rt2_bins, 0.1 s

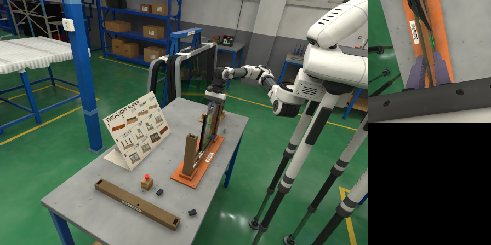R 596 88 246, -1 35 -94, 100 3 0, 16. Base. Camera 302 1082 804, 35 -77 -53, -88 -46 9

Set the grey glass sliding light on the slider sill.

0 128 128 129 128 128 128 218 128 128 128
